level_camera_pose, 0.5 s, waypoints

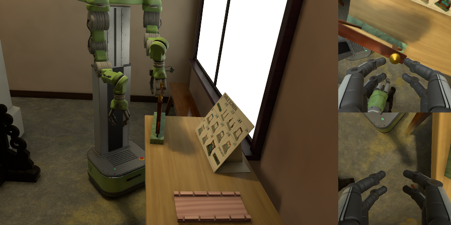R -221 741 1370, 0 100 0, 100 0 -5, 35, tips 18 -25 146, 18 25 147, -18 25 146, -18 -25 146. L -17 549 1387, 3 100 1, 41 0 -91, 34, tips 19 25 146, 18 -25 146, -18 -25 146, -18 24 147. Base. Camera 842, 4 43 90, 100 -8 0
R445685593500600500600500495035t500500500i500500500m500500500r500500500 L496637597503600501541500409034t500500500i500500500m500500500r500500500 B500500500

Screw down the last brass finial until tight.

R445685593500600500600500495034r500501500 L496634597503600501541500409034i500500499
